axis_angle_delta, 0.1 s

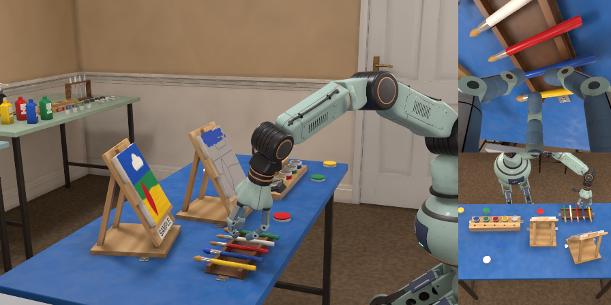R 553 401 84, 30 -14 -94, -27 94 -22, 24, tips 0 -20 147, 17 10 147, -17 10 146. Base. Camera 427 1634 608, 12 -96 -25, -99 -12 -1

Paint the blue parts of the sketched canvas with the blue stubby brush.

position: -0.1 -0.1 0.2; rotation: -0.55 -0.32 0.77 9.1; gripper: 2.4; thumb: 0.0 0.0 0.0; index: 0.0 0.0 0.0; middle: 0.0 0.0 0.0
base: 0.0 0.0 0.0
